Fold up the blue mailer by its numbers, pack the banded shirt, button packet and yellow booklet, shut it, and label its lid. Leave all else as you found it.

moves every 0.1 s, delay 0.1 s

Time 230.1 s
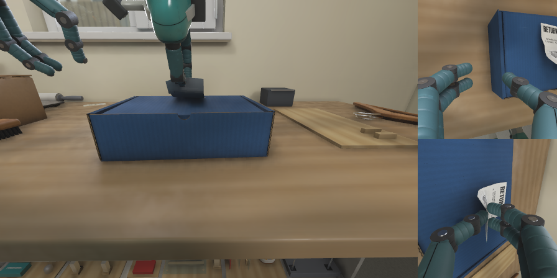C522 R486506333498583556496444583000t500493645i512508647m488507647e561461309 L436495328525589538597475496040t500529645i512472646m488472646e366468261 E500522

R499508512461500499500t500499500i500501500m500501500
R499510509464500500500t500492501i500506500m500506500
R500514507467499499500t500478502i500515499m500515500e474503500
R500516507472499499500t500466502i500523498m500524499e471503499
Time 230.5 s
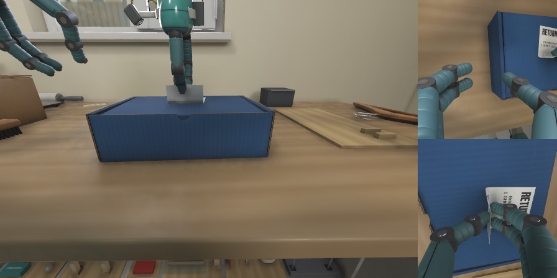C522 R486508336499600503496497600000t500496641i512513647m488512647e553462309 L436495328525589538597475496040t500529645i512472646m488472646e366468262 E500522

R500516505478500499500t500459503i500522500m500522500
R500514500487500499500t500456503i500513500m500514500
Rt500470503m500505500
R501508498499500499500t500500501i500504501m500505501
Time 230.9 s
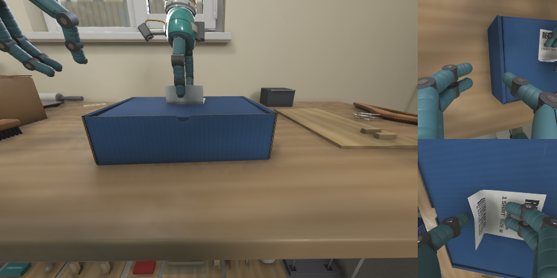C522 R485511338500597476496523597061t500454644i512532645m488531645e545463308 L436496328525589538597475496040t500529645i512472646m488472646e366468261 E500522

Rt500512502i500504502m500505502
Rt500512502m500505502
R501507499t500501501i500504502
R501502498t500502500i500505501m500506501
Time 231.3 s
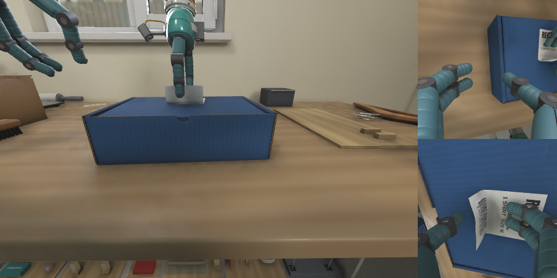C522 R485511338500597477496523597053t500462645i512533646m488532646e546463308 L436495328525589538597475496040t500529645i512472646m488472646e366468261 E500522

R502495496497499499500i500505502m500507502e499490500
R502492491497500499500i500505501e504488500
R502492484498500499500i500501500m500502500e509490501
R503497479i500499499m500498499e513494502
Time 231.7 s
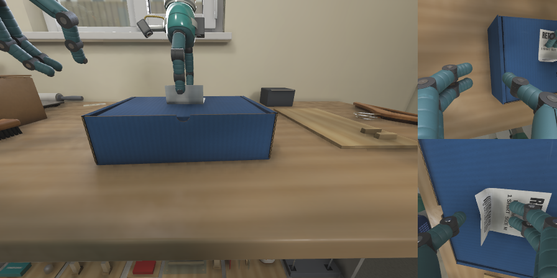C522 R486508334501597474496526596059t500462645i512538647m488538647e548459308 L436495328525589538597475496040t500529645i512472646m488472646e366468261 E500522

R503500479499500499500e514495501
R501503482i500499500
R500506486499500500500
R501508492
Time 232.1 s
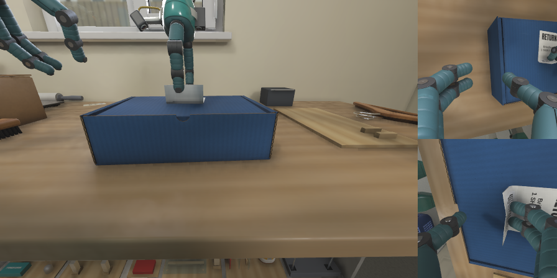C522 R487508326502596473496527596057t500463645i512537646m488537646e552458309 L436495328525589538597475496040t500529645i512472646m488472646e366468261 E500522

R501508496
R500506499
R500506499
hold
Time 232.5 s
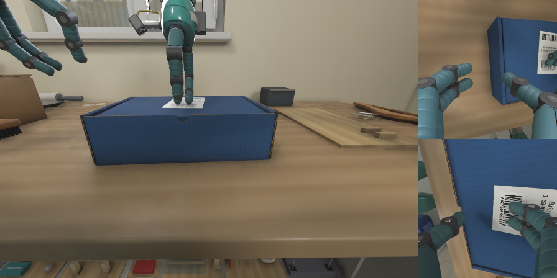C522 R487510325501596473496527596056t500463645i512536646m488536646e553459309 L436495328525589538597475496040t500529645i512472646m488472646e366468262 E500522

Rm500500501
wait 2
R500498499t500493500i500509501m500508501
R500492502500500500500t500492500i500511501m500511501
R499492514507500500500
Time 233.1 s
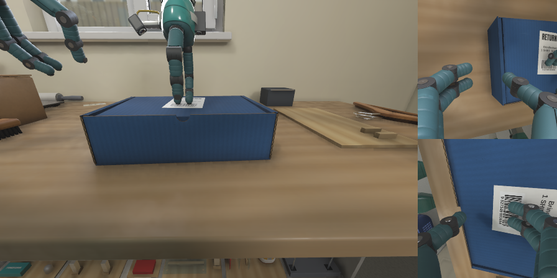C522 R487509325501596473496527596063t500459645i512540647m488539647e553458309 L436495328525589538597475496040t500529645i512472646m488472646e366468261 E500522

R498497526514500500500i500503499m500503499
R497502531517500501500i500500499
R498506530516500501500i500499500
R499510520511500501500
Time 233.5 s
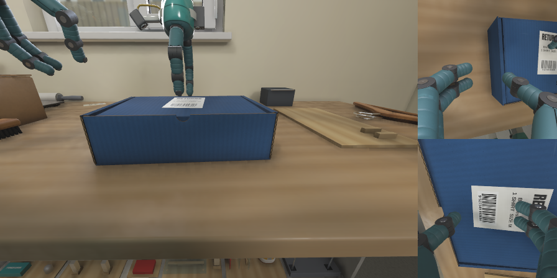C522 R486509336500600493496507600073t500455645i512545646m488544646e553455308 L436495328525589538597475496040t500529645i512472646m488472646e366468261 E500522

R500513508
R500512502501500500500
R500507500
R500503500
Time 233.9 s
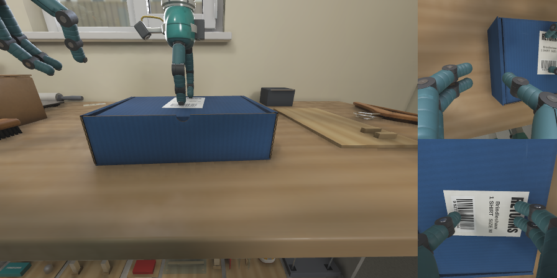C522 R486512340500600501496499600072t500455645i512544646m488544646e553457309 L436495328525589538597475496040t500529645i512472646m488472646e366468262 E500522

R500499501t500504500i500495500m500495500
R500494503t500505500
R500492505t500505500i500495500m500495500
R499495506t500505500i500496500m500495500
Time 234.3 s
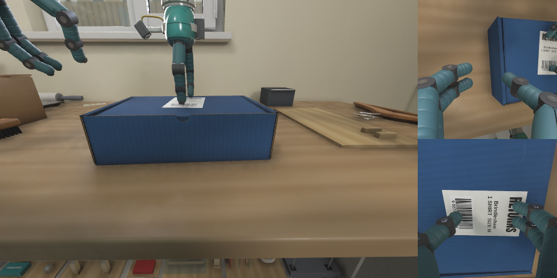C522 R486510341500600500496500600065t500458645i512540646m488540646e553456308 L436495328525589538597475496040t500529645i512472646m488472646e366468261 E500522

R499500507t500507500i500494500m500494500
R500507505t500502500i500498500m500498500
R500512503t500507499i500494500m500495500
R500510501t500499500i500501500m500501500
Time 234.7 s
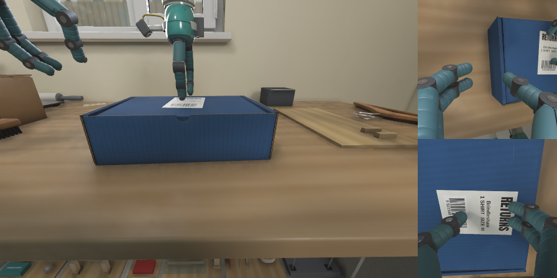C522 R485512343500600500496500600055t500464645i512535646m488536646e551457308 L436495328525589538597475496040t500529645i512472646m488472646e366468261 E500522

R500508500m500502501
R500508499i500503501
Ri500503501m500503501
Ri500504501
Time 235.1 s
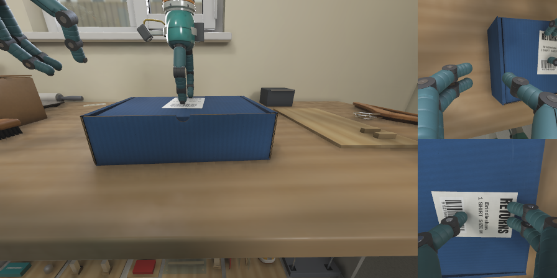C522 R485512344500600501496499600054t500463645i512534646m488535646e551457309 L436495328525589538597475496040t500529645i512472646m488472646e366468262 E500522

hold
R500506500t500496500i500508501m500507501
R500500500t500491500i500513501m500512501
R501491499t500493500i500514501m500513501
R507478497500503501500i500511501m500511501
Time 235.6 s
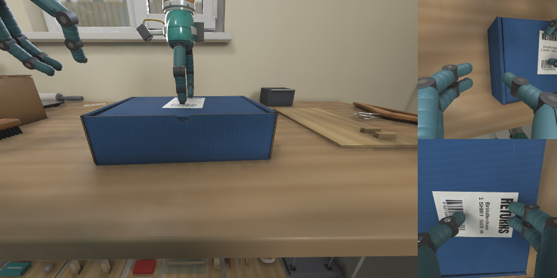C522 R485511343500600501496499600067t500458645i512542647m488542647e551456308 L436495328525589538597475496040t500529645i512472646m488472646e366468262 E500522

R515469493502507503500i500501500m500501500
R529473486505514507500i500496500m500496500
R542482481507520509500
R552486477509524510500
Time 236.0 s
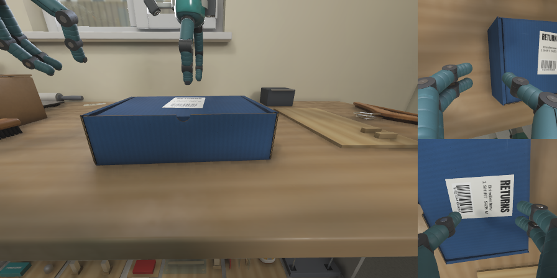C522 R495500339493600507511494599073t500456645i512546647m488545647e571451307 L436495328525589538597474496040t500529645i512472646m488472646e366468261 E500522

R554486475509526512500i500498500e576490475
R555486474509527512500
R554487475509526512500
R543491479507521509500
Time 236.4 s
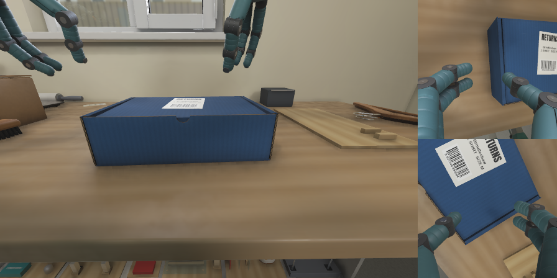C522 R518494329483595527550485585071t500455645i512543647m488544647e603448293 L436496328525589538597474496040t500529645i512472646m488472646e366468261 E500522

R530493485505515506500
R515496493502508503500
R505499498
hold
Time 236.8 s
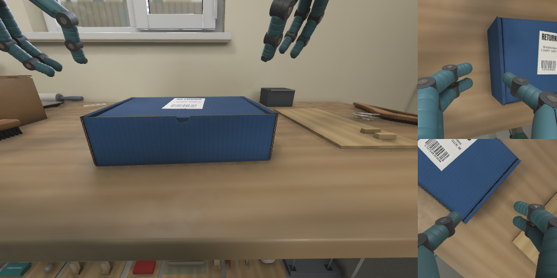C522 R529491324481591536567485573071t500455645i512543647m488543647e612447285 L436496328525589538597475496040t500529645i512472646m488472646e366468261 E500522

hold
hold
hold
hold
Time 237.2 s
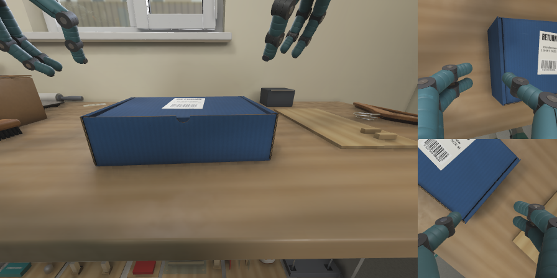C522 R529492324481591536566485573071t500455645i512543647m488543647e612447285 L436496328525589538597475496040t500529645i512472646m488472646e366468261 E500522

hold
hold
hold
hold
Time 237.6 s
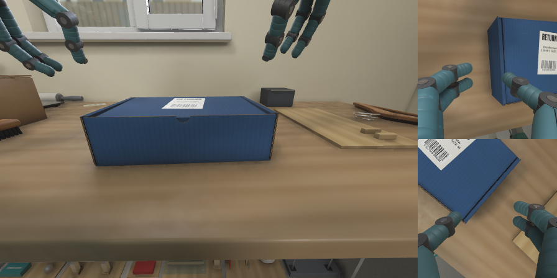C522 R529492324481591536566485573071t500455645i512543647m488543647e612447285 L436496328525589538597475496040t500529645i512472646m488472646e366468261 E500522

done
